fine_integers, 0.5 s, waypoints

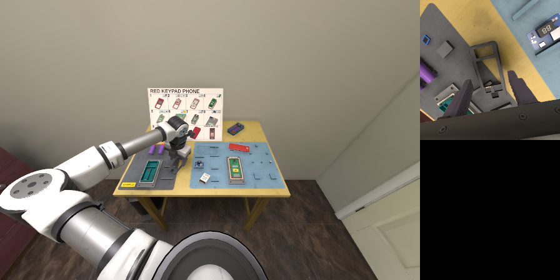R 689 158 41, 7 16 -99, -43 -89 -17, 60. Base. Head 0 43. Camera 253 0 585, 73 0 -68, 0 -100 0
68863,15808,4078,-28953,6655,-441,5951,0,0,0,-1,7511

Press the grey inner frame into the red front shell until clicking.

69049,16184,2138,-29036,6670,-472,5951,6,-1,0,-3,7511
